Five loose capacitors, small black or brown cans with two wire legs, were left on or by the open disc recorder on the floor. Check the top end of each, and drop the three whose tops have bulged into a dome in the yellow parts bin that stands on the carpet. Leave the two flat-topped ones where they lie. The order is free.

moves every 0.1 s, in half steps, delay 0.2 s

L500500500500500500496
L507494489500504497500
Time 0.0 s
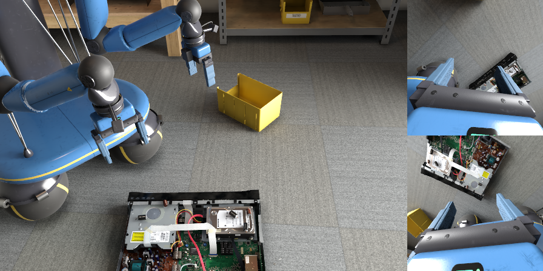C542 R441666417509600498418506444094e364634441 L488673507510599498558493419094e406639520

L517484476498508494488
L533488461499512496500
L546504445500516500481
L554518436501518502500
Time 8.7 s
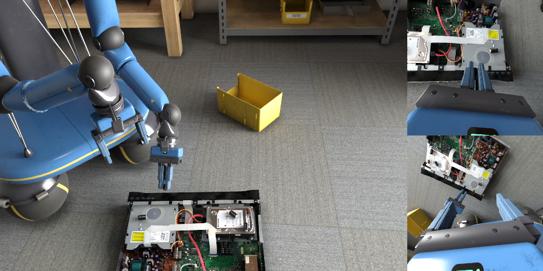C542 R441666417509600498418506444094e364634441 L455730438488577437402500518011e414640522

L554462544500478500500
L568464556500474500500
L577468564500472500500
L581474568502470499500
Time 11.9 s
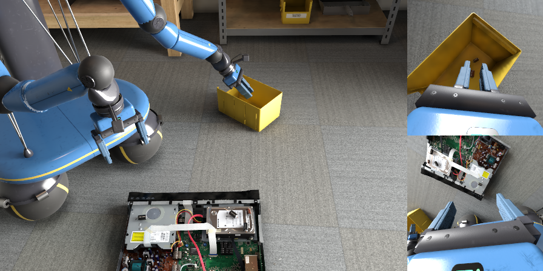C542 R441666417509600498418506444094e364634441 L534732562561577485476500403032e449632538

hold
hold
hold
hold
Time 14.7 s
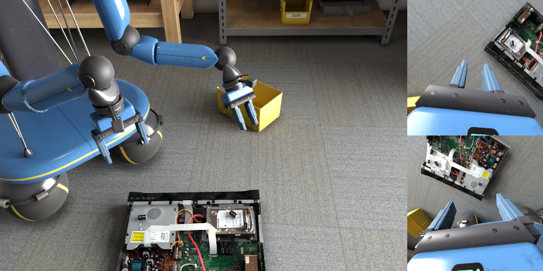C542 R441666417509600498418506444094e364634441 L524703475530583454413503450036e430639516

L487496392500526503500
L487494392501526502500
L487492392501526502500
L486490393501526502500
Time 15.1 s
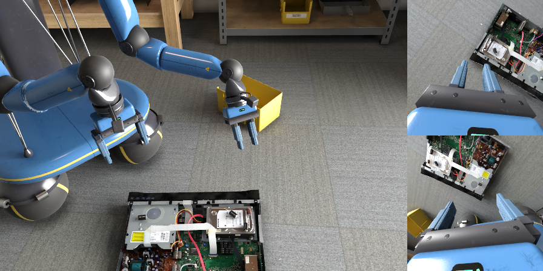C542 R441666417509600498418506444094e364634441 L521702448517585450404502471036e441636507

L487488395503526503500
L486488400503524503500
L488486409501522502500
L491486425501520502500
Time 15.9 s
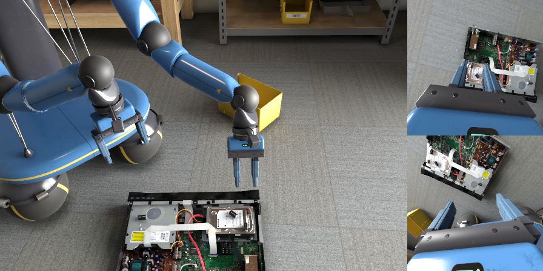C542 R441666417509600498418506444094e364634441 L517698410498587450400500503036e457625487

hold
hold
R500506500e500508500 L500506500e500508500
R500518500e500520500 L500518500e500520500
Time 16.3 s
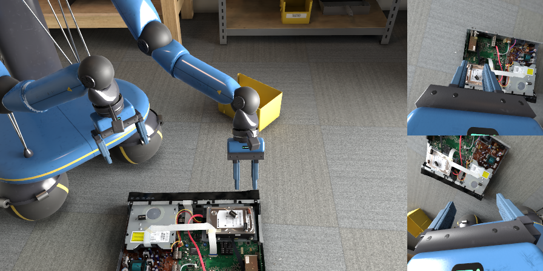C542 R441666417509600498418506444094e364634441 L517698409498587450400500503036e458624486

R500532500e500534500 L500532500e500534500
R500544500e498542501 L502544499e502540499
R500554500e496544501 L502552499e503540497
R500550500e496542501 L500550500e503540497
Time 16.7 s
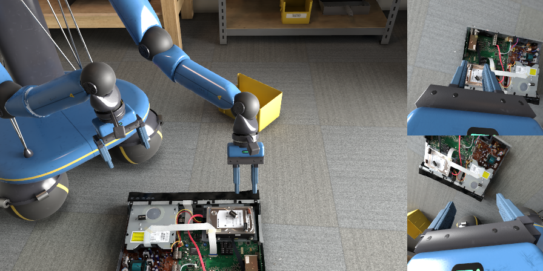C542 R441673417509600498418506444094e364641441 L517705409498587450400500503036e458631486

R500542500e498540501 L500544500e500540500
R500538500e500540500 L500538500e500542500
R500538500e500540500 L500538500e498542501
R500538500e500540500 L498538501e498542501
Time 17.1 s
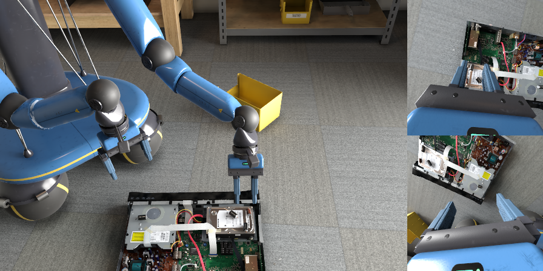C542 R441683417509600498418506444094e363650441 L517715409498587450400500503036e458639486

R500536500e500540500 L500538500e498542501
R500540500e500542500 L500540500e500542500
R500542500e500542500 L500540500e500542500
R500540500e500540500 L500540500e500542500
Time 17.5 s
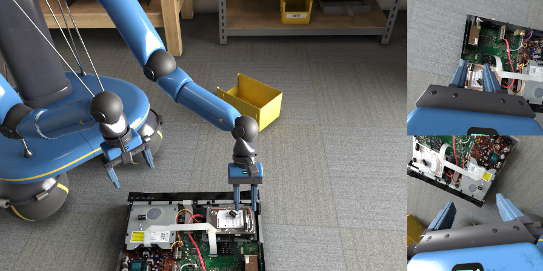C542 R441692417509600498418506444094e363659441 L517724409498587450400500503036e458649486

R500534500e502540499 L500534500e498542501
R500522500e504536499 L500522500e495540504
R500510500 L500510500
hold
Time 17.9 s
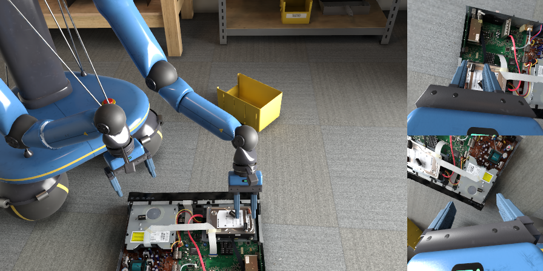C542 R441700417509600498418506444094e364668441 L517731409498587450400500503036e458658486

hold
L500512500494498499500
L502522499487496500500
R500500500 L502530499484494500500
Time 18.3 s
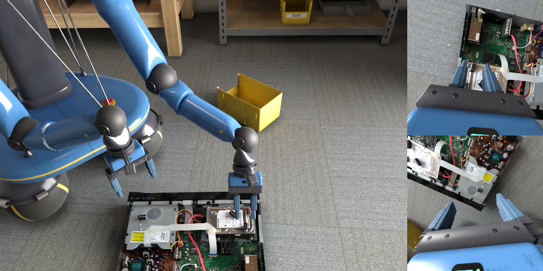C542 R441700417509600498418506444094e364668441 L517731409498586450400500503036e458658486

L502532496482492499500
L502532496483494498500
L502530496487496500500
L502524493493496501500
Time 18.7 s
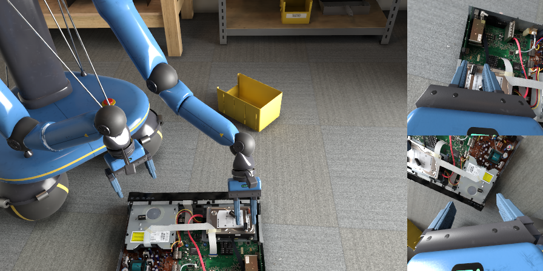C542 R441700417509600498418506444094e364668441 L517739408501579438400500498036e458658488

L501520494
L499512496
hold
hold
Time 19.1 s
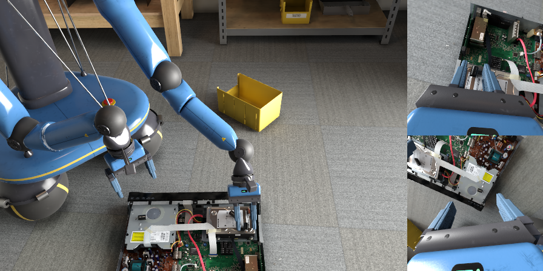C542 R441700417509600498418506444094e364668441 L517743407502577436400500496036e461656486

L498500501500500500464
hold
hold
hold
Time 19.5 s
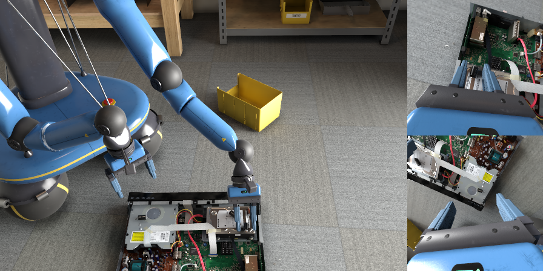C542 R441700417509600498418506444094e364668441 L517744407502577436400500497036e462655485

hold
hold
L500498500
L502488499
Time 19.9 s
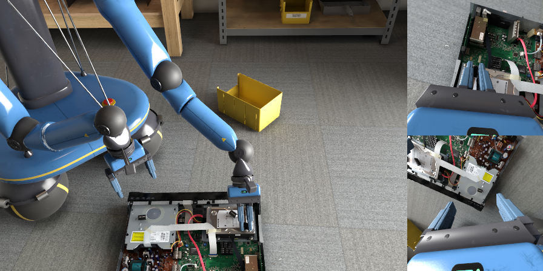C542 R441700417509600498418506444094e364668441 L517744407502577436400500496014e462655485

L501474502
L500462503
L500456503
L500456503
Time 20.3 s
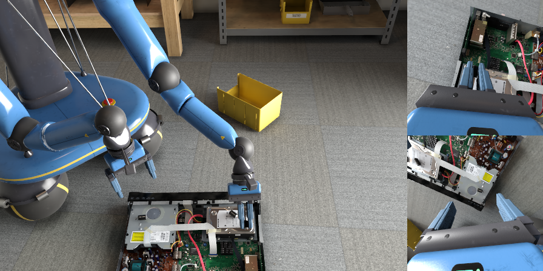C542 R441700417509600498418506444094e364668441 L517740407502577436400500496014e460657487

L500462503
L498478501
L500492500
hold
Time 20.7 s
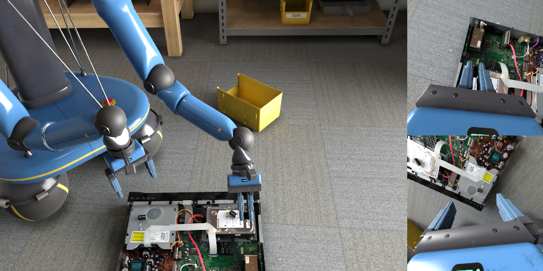C542 R441700417509600498418506444094e364668441 L517731408502577436400500496015e455661491

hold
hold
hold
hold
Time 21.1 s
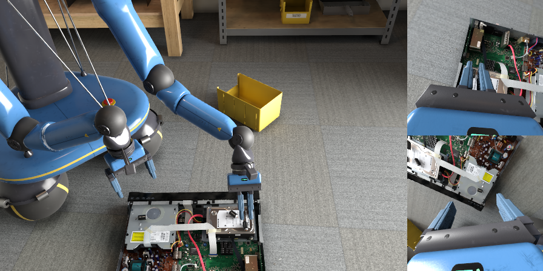C542 R441700417509600498418506444094e364668441 L517731408502577436400500496010e455661491

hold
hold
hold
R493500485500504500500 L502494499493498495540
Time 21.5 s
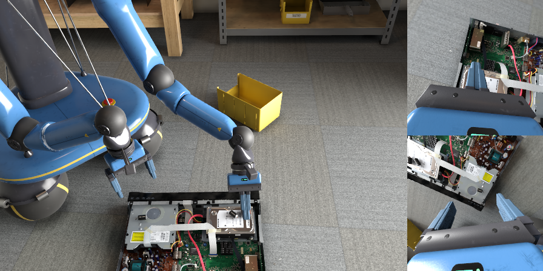C542 R441700417509600498418506444094e364668441 L517731408502577436400500496000e455661491

R484500467500510500500 L503490497487494493540
R478498454500514500500 L505486496482490491540
R474498446500516500500 L509480495478486489540
R474500442500516500500 L512478493474484490540
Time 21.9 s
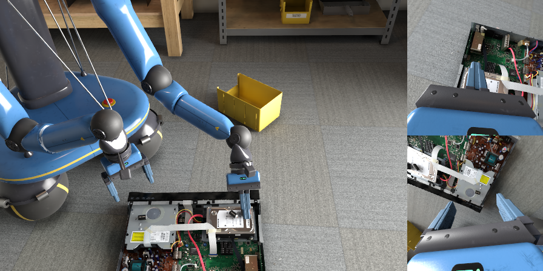C542 R438700412509600498415506448094e363668440 L518729407507572431400503493000e453663492

R475500443500516500500 L517476492471482490528
R478498454500514500500 L521476491473478489500
R482498465498510501500 L522478492474474490500
R492500481 L524478491475474492500
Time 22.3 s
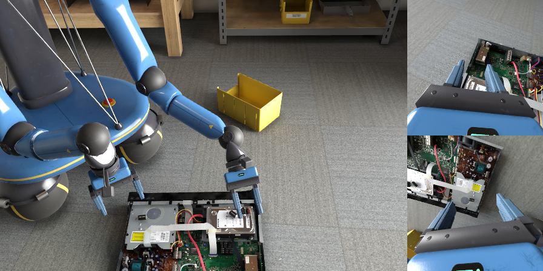C542 R433700400509600497409507459094e361668437 L521725406522557421403509479048e447666497

R498500494 L527480491477472493500
L529482492481470495500
L531484493482470497500
L532484495485468497500
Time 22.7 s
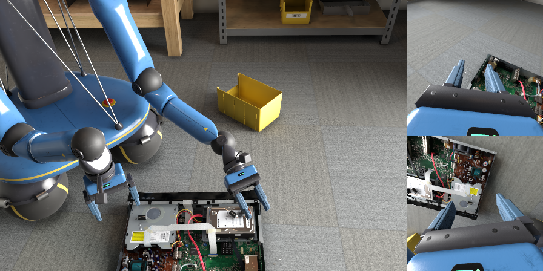C542 R431700397508600497408506461094e361668435 L527720404542540419410509458048e444668498

L533486496487466497500
L530488499489464499500
L525488506490464500500
L508494517493464503500
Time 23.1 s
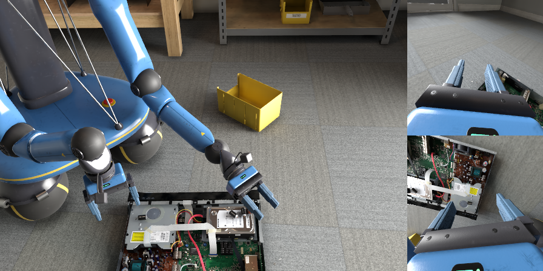C542 R431700397508600496408506461094e361668435 L534717403562531428423505436048e443667495

L492500525495466507500
L481506528498466510500
L479506525499466511500
L479510525500466516500
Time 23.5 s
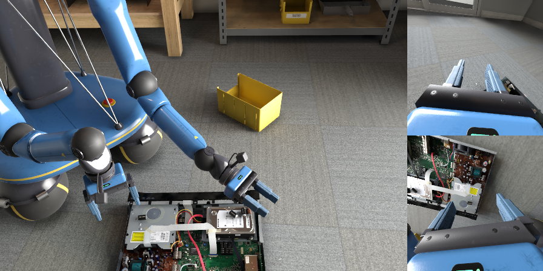C542 R431700397508600496408506461094e361668435 L535717407578530445443499418048e440668494

L479510525501468517500
L478510523504470520500
L478512523505472522500
L476512522506474523500
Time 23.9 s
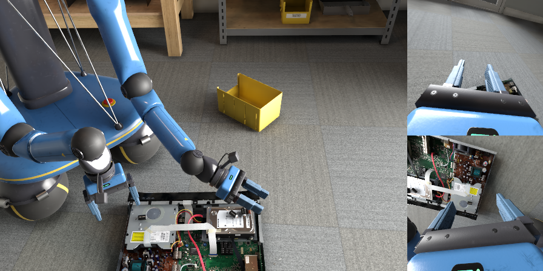C542 R431700397508600496408506461094e361668435 L529719413585542468468493406048e435669494

L478514520507474525500
L478514518507478528500
L477514519507480528500
L469520522508488522500
